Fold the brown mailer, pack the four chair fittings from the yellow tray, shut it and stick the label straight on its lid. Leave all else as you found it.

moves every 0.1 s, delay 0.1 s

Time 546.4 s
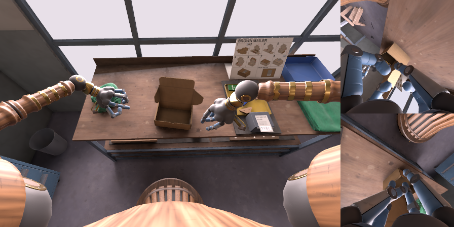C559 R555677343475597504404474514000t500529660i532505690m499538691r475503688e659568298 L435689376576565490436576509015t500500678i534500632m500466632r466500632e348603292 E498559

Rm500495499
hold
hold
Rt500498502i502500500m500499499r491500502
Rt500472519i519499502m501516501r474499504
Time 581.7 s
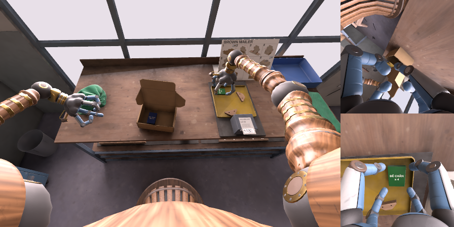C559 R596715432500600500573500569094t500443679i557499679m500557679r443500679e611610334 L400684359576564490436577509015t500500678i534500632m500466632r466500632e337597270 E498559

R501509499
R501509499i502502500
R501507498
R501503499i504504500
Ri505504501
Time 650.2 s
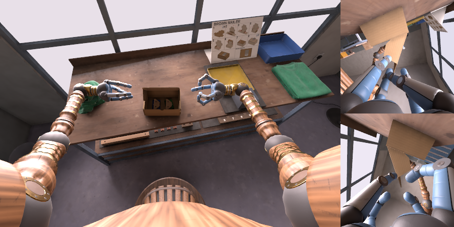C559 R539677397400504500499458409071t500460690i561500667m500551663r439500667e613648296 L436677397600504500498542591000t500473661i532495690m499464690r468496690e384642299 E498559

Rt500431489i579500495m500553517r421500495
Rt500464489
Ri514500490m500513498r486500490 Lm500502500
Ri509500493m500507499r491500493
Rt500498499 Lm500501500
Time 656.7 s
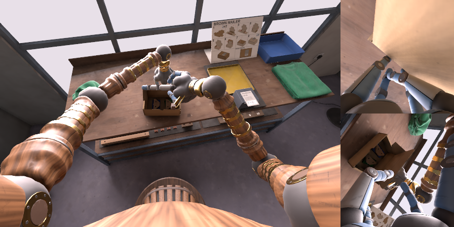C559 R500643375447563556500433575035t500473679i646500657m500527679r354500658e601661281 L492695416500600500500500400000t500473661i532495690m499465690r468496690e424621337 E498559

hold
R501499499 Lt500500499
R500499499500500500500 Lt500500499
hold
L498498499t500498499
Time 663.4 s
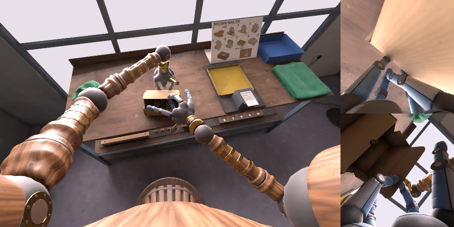C559 R500665373447514584500401517000t500494676i628500672m499510678r385500677e614661244 L491695416500600500500500400000t500472660i532494690m499464690r467495690e423621337 E498559

R500509503511500500500t499524482m502460466e482509484 Lm500502499r501502500
R499507504509500500500e486506491 Lt500500499
R500507505506500500500e493503500 Li500503500m500501500r502504499
R500507506506501500500e499501507 Li500504500m500503500r501505500
R500506506506501500500t499522483e499502509 Lt500497497i501505500r502507499
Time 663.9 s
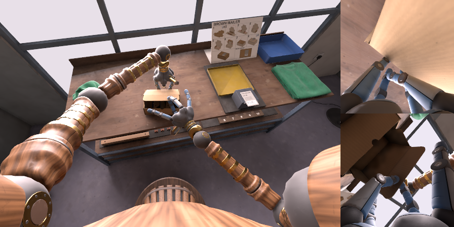C559 R500668373447501584500400501000t500495676i628500672m499510678r385500677e610663239 L491695417500600501500501400000t500473660i531491689m499464690r467492690e423621338 E498559

R500506507506501500500e493504504 Lt500498498i501507500m500501500
R500507509506501500500e488506501 Lm500503499r503509499
R500508509506501500500t500523482m501459466e489505504 Li502508501r503510500
R500509509506501500500e495503510 Li501509501m500503499r504511499
R500510511507501500500e504499523 Li501510501m500501500
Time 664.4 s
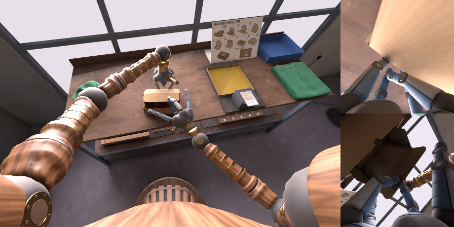C559 R500671375447491584500401490000t500495675i628500672m500510678r385500677e608664240 L491695417500600501500501400000t500472659i531490689m499465690r467492689e423620338 E498559

R500510512508500500500 Li502511501m500501500r504512499
R499509512508500500500 Li503512501r505512499
R499509513508501500500t500525481m499461468 Lr503512500
R499508512507501500500 Li503509501r505510499
Rt500527479 Lt500498499r504509499
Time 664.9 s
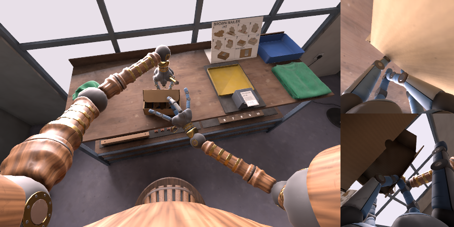C559 R500675380447478582500403474000t500492677i628500672m502509678r385500677e612661256 L491695417500600501500501400000t500472659i532496689m499464690r468497690e423620337 E498559

Rm497462469 Li502507501r504509499
Lt500497497i502506501
Lt500499499
R500501501499500500500t500517489i501500499m498477485 Lt500499499i500505500
R500502496t500502499i501500500m500498499 Lt500497497i501505500r504508499
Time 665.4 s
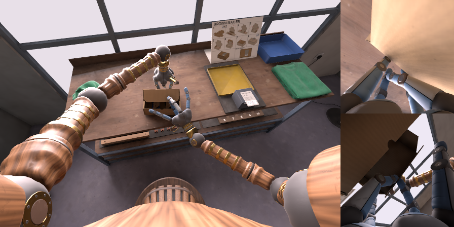C559 R500676380447477581501404473000t500492677i627500672m502509678r385500677e613661257 L491695417500600501500501400000t500472660i533497690m499463690r468497690e423621337 E498559

R500503494497499500500t500499500m500501500 Lt500499499i497505499
R499502496495500500500t500499500i501500499m500502500 Li500503499
R499501499494500500500t500498499m500501499e499501496 Lt500499499i501501500r503505499
R499502501494500500500t500497500m500501499e501500500 Lt500499499
R500503502494500500500t500491500i507500496m499506499r489500494 Li502499500r503504499
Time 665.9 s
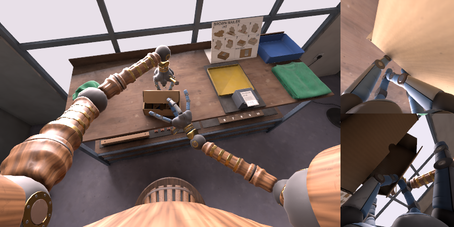C559 R500678378446483582500402480005t500490677i627500672m502514679r385500677e614661255 L491695416500600501500501400000t500472660i533499690m499463690r469500689e423621337 E498559

R500503501494500500500t500486501i513500491m499513499r480500489e499500499 Li501498500r503503500
R499503501494501500500t500486501i513500490m498515499r480500488e500500500 Li501497500r502502500
R500504501494501500500i510500492m498513499r485500490 Li499497500
R500504501494500500500m497508499r488500491e498501498 Lr501502500
R500503501495500500500t500500501i508500493m498505499r490500492e499500499 Lr501501500
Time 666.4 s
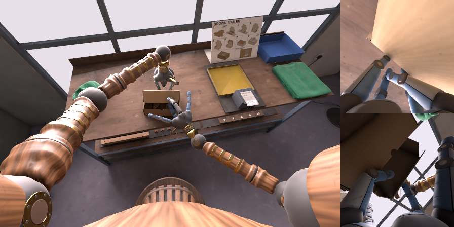C559 R500681378446493584500400492041t500474678i640500663m501535678r361500663e615660253 L491695416500600500500500400000t500472660i533496690m499463690r469499690e423621337 E498559

R500503501495500500500t500506498i505500495m499491498r495500497e499501500 Li499499500r501501500
R501503501494501500500t500505498i502500498r502500502e499501499
R501502501493501500500r505500504e500500500 Lr501501499
R500500500491500500500i501500499m498491498r505500504e504497504 Lr502501499
R500500500489500500500e511492515 Lr500501499
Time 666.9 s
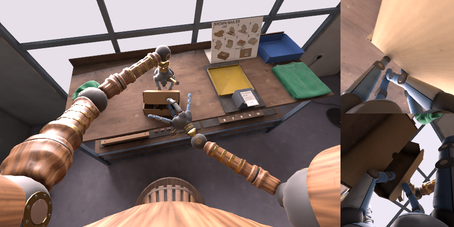C559 R500683377446503584500400504031t500479677i639500663m502530677r360500662e617659253 L491695416500600500500500400000t500472660i532495690m499463690r472497689e423621337 E498559

R500499501488501500500r502500502 Lr498501500
R501501501487501499500i502500498r502500502 Lr495501500
R500502501486500499500t500499500i502500498m498495499r503500502 Lr494501500
R499502501485500499500t500500499i501500499m498494498r503500502e517479539 Lr493502500
R500501503485501499500t500493502i511500491m498501502r492500493 Lr492502500
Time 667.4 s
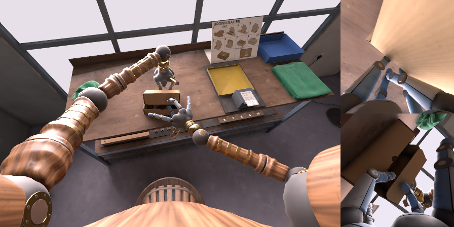C559 R500685376446523581500404528027t500479676i636500666m502525676r364500665e627650268 L491695416500600500500500400000t500472660i532495690m499463690r475496689e423621337 E498559

R500501503486501499500m497503503r490500492 Lr491502500
R499500503490500500500m496504504 Lr489503500
R498499502i505500496m496503503 Lr494503499
Lr494503500
Ri501500499m497503502 Li501502500r495503501
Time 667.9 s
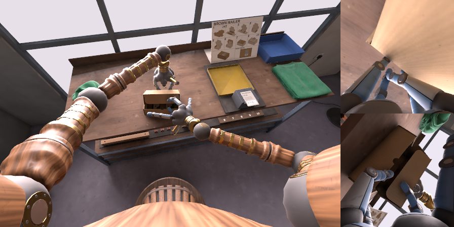C559 R500686377446534577500409541035t500472678i646500658m501527679r354500657e630644278 L491695416500600500500500400000t500472660i531493690m499463690r466496687e423621337 E498559

hold
L497492499500499500500r497503502
Rm497502501 L496484500
L496481498500499500500i501503500
L498483493r501503501
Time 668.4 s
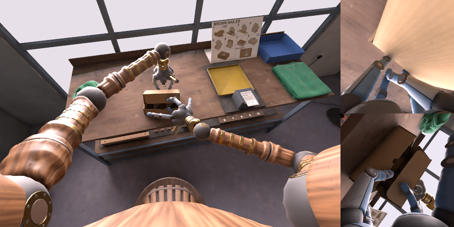C559 R500686377446534577500409541037t500472679i646500657m500528680r354500657e630644278 L490690416500600500501500400000t500472660i532494689m499463690r462497689e421619337 E498559

L499484488r501502501
Rm498501500 L500484485i500502500r502502501
L500490487i499501500
L499498492e499498501
R500500501498500500500 L499502496r503501500
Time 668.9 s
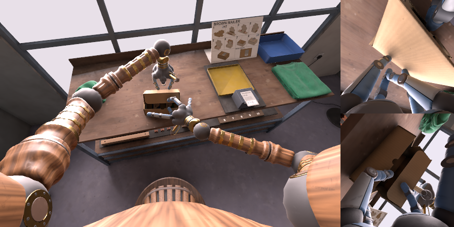C559 R500686377446534577500409541036t500472679i646500657m499528679r354500657e630644278 L491684411500600501501501400000t500472660i532493689m499463690r463496690e417620336 E498559

R500500500495500499500 L499503497r505502500
R500500499492501499500m498501500 L499503496r506503499
R500500497491501500500 Li499504500r504503499
R499503496491500500500m498501500 L499504496r502504500
R499506495492500500500 L500504495i499505500r503504499
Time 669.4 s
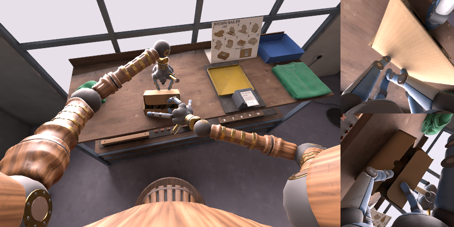C559 R500687375446544572500415552035t500472679i646500657m500527678r354500657e633638286 L490684410500600501501501400000t500472660i532493689m499463690r467495690e417620336 E498559

R499510496494500499500 L500505495
R499512496496500499500 L500505495i499506500r501505500
R499512495497500500500 L500506495r504505499
R499510495496500500500m498503502e499498506 L499506494i499507500
R499507496495500500500e500494511 L499506493r502505499
